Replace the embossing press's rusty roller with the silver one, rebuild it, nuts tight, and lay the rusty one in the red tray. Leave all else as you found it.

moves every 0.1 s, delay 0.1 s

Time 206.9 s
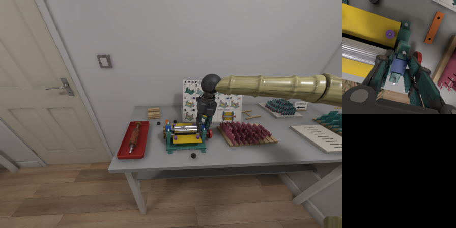C533 R542601372500600500600500507033e647534313

R499500500
hold
hold
hold
R500487500
R502473503500500500507
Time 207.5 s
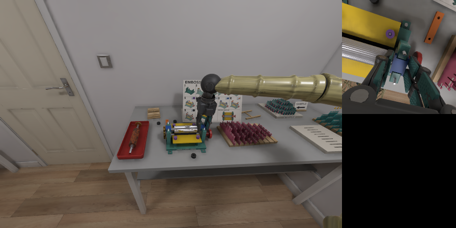C533 R542601372500600500600500507033e647534313

R510469515
R520475530
R528488542e501505503
R529502544e500510507
R525522537e500514508
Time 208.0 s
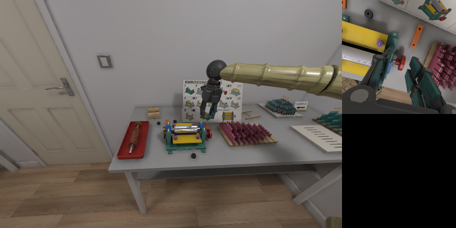C533 R550589384500600500600500507040e647532312

R519539528e502518508
R512550518501501499500e503520508
R506553509e503520507
R501546503
R500533501
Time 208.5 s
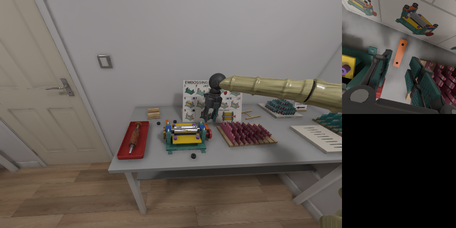C533 R559609397501600499600499506040e647542316

R500517499
hold
R499500499
hold
R499500500
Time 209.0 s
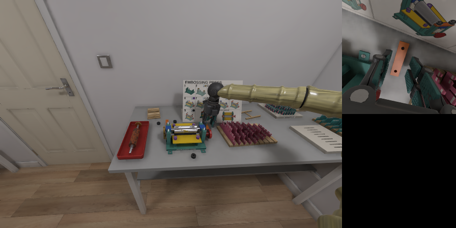C533 R560618398501600500600499506040e648545317

hold
hold
R499499500
hold
R499499499
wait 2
R500504500
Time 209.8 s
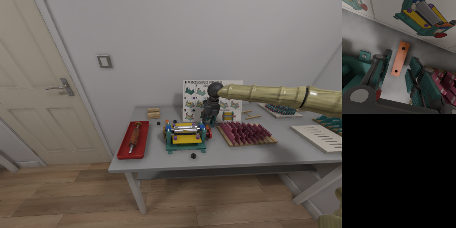C533 R559618398501600500600499506040e648545317

R500508500500499500500
R500510500
R500511500
R500509500
R500505500
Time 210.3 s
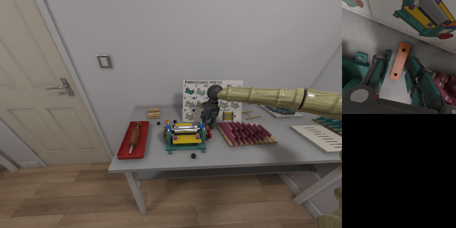C533 R560622398501600500600499507040e648546318

hold
hold
R499500500500500500476
hold
hold
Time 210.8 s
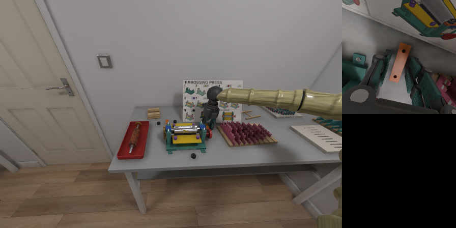C533 R560624398501600500600499507038e648547318

hold
hold
hold
R500488500
R500475499
R499463498
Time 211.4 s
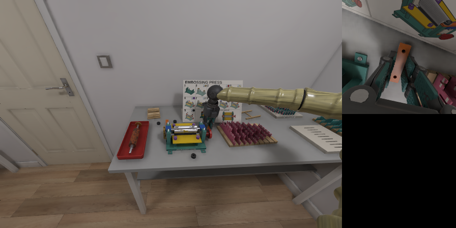C533 R560620398501600500600499507021e648546318

R497456497e499487495
R495452495
R494452491
R489453485
R484460478
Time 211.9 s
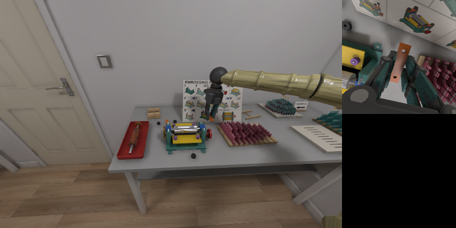C533 R557596394500600501600499507021e647537314

R478474469
R474488462
R474499463499501500500e500496498
R476507466
R484514478
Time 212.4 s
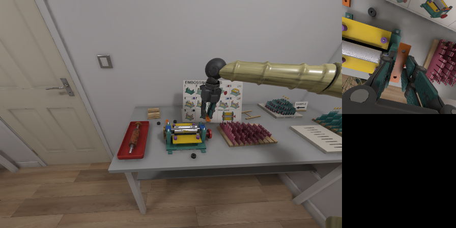C533 R545587377501600501600499506021e646530311

R491515489
R497510496
hold
hold
hold
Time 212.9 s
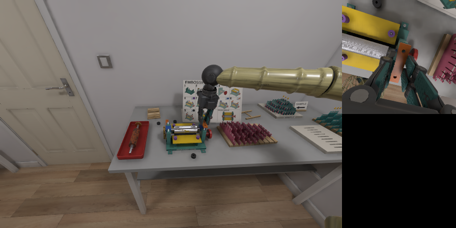C533 R542592372501600500600499506021e646531312

R499502500
R499503500
R499505500
R499507500
R500508500
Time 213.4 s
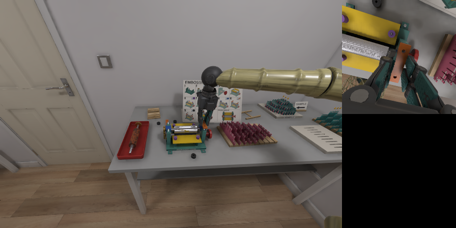C533 R542594372501600500600499506021e646532312

R500508500
R499508500
R499505500
R499503500
R499502500501500501500
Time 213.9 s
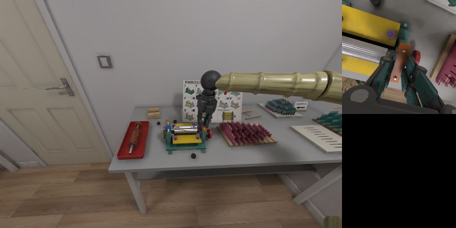C533 R542598372501600500600499506021e646533313

hold
R500500500500500500500
hold
hold
R499500500500500500513
